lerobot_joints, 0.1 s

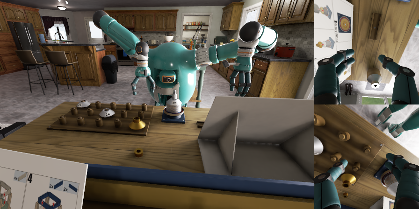R joints 151 55 -113 128 -63 59 130, 352 -74 125, 0 0 -100, -72 69 0, 91, tips 0 -55 146, 12 53 147, -12 53 147. L joints 134 105 -97 110 -70 96 -131, 415 398 203, 0 -1 -100, -95 -30 0, 57, tips 0 37 146, 12 -37 147, -12 -37 147. Torso joints 413. Base. Camera 1119 260 423, -86 -28 -42, -31 95 0
{"right_j1.pos": 151.3, "right_j2.pos": 55.4, "right_j3.pos": -113.2, "right_j4.pos": 128.0, "right_j5.pos": -62.6, "right_j6.pos": 59.0, "right_j7.pos": 129.9, "right_grip.pos": 72, "right_thumb_x.pos": 0.0, "right_thumb_y.pos": -55.0, "right_thumb_z.pos": 145.7, "right_index_x.pos": 11.5, "right_index_y.pos": 53.3, "right_index_z.pos": 146.8, "right_middle_x.pos": -11.5, "right_middle_y.pos": 53.1, "right_middle_z.pos": 147.0, "left_j1.pos": 134.3, "left_j2.pos": 105.3, "left_j3.pos": -97.0, "left_j4.pos": 110.3, "left_j5.pos": -69.6, "left_j6.pos": 95.8, "left_j7.pos": -130.7, "left_grip.pos": 45, "left_thumb_x.pos": 0.0, "left_thumb_y.pos": 37.1, "left_thumb_z.pos": 145.7, "left_index_x.pos": 11.5, "left_index_y.pos": -36.6, "left_index_z.pos": 146.5, "left_middle_x.pos": -11.5, "left_middle_y.pos": -36.7, "left_middle_z.pos": 146.9, "t1.pos": 413.5, "forward.pos": 0.0, "left.pos": 0.0, "turn_left.pos": 0.0}

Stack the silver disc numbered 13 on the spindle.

{"right_j1.pos": 148.8, "right_j2.pos": 65.2, "right_j3.pos": -115.2, "right_j4.pos": 130.4, "right_j5.pos": -66.6, "right_j6.pos": 62.6, "right_j7.pos": 123.0, "right_grip.pos": 72, "right_thumb_x.pos": 0.0, "right_thumb_y.pos": -55.2, "right_thumb_z.pos": 145.6, "right_index_x.pos": 11.5, "right_index_y.pos": 53.6, "right_index_z.pos": 146.8, "right_middle_x.pos": -11.5, "right_middle_y.pos": 53.3, "right_middle_z.pos": 147.0, "left_j1.pos": 134.4, "left_j2.pos": 105.3, "left_j3.pos": -96.9, "left_j4.pos": 110.3, "left_j5.pos": -69.6, "left_j6.pos": 95.9, "left_j7.pos": -130.7, "left_grip.pos": 45, "left_thumb_x.pos": 0.0, "left_thumb_y.pos": 37.3, "left_thumb_z.pos": 145.7, "left_index_x.pos": 11.5, "left_index_y.pos": -36.0, "left_index_z.pos": 146.5, "left_middle_x.pos": -11.5, "left_middle_y.pos": -36.8, "left_middle_z.pos": 146.9, "t1.pos": 413.4, "forward.pos": 0.1, "left.pos": 0.0, "turn_left.pos": 0.0}
